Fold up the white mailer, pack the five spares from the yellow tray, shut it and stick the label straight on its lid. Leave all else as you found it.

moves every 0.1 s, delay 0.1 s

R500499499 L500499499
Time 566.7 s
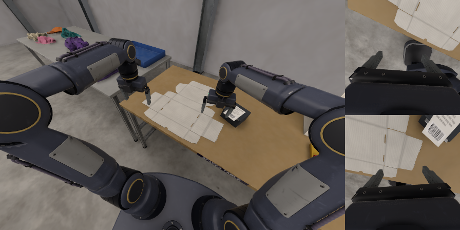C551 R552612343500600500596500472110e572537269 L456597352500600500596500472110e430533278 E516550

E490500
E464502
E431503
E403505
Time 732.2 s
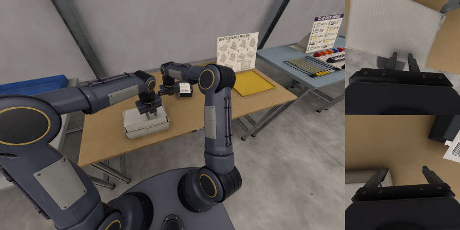C552 R497637391499600500595501530110e536554327 L471625342498600506587498549030e432540276 E482552

R529469509514510510460 L501522495
R521477503520515515460 L501518497
R514484500523518519460 L501515497
R510489498523518521460 L500512498
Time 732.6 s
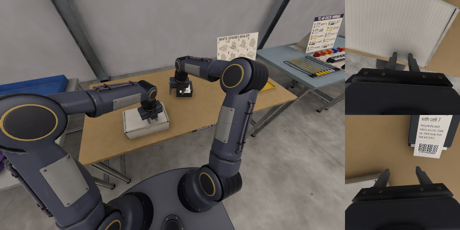C552 R506627394482594528598515512059e550543313 L472633341498600507587498549030e433541279 E482552

R510491498523519522462 L500510498
R509494499521519523500
R508496499519519525500 L499500499
R509499499517519527500 L498482500
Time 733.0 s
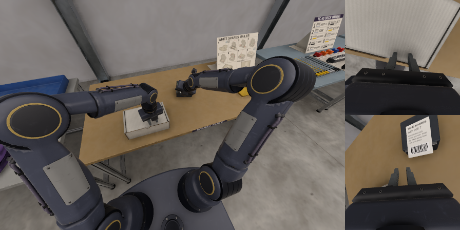C552 R510624394466571562588547495021e559537300 L471635341498600507587499549030e433541280 E482552

R510501499517519528500 L494462502500501499500
R510501499516519527500e510509513 L478460510501504497497
R508502499515520527500 L460473519501507496496e473503495
R507505501514521527500 L448483525500508494500
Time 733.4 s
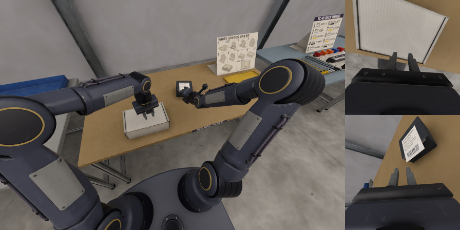C552 R515626394465539585559580487021e563541305 L462621346502600507589495544029e426540275 E482552

R510507502513522527500 L445488527500509494500
R511508503511523526500 L446490527501510494500
R511510504510524526500 L449490525501509495500
R509513509508521522500 L468494514501505497500
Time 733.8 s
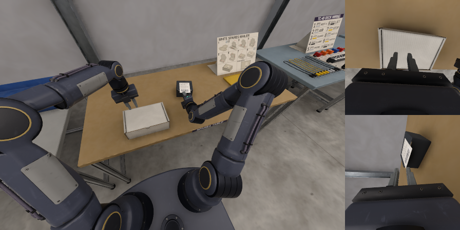C552 R519630395487515598519597488021e561552321 L440617357512599507594487532026e416545278 E482552

R508515513507518519500 L488498504501502499500
R506509509504510511500
L501499499
hold
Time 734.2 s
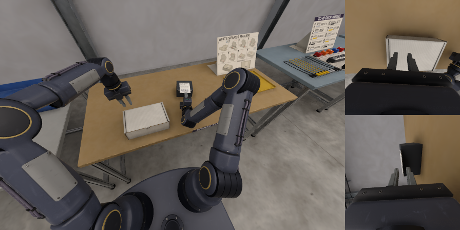C552 R522634399501508600499600492021e558561331 L437616359513599507594485530026e414546278 E482552

hold
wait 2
L501499499
L501499500
hold
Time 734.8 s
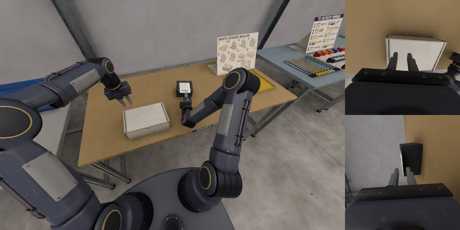C552 R522634399501508600500600492021e558561331 L437616359513599507594486530026e415546278 E482552

hold
hold
R500500510501501500500
R500501520502501500500
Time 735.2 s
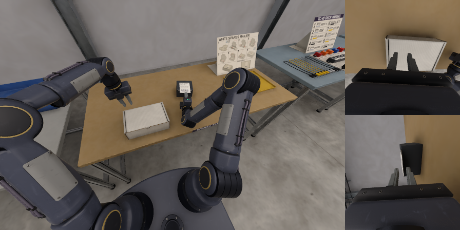C552 R522634400501507600500600493021e558562331 L437616359513599507594486530026e415546279 E482552

R500501521502500500500
R501500516
R500499510
R500498506
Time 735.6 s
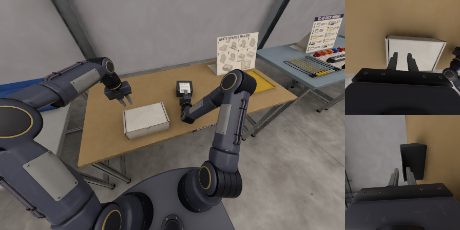C552 R522635408501505600500600495021e557564333 L437616359513599507594486530026e415546278 E482552

hold
R500499500
R500499499500500500479
hold
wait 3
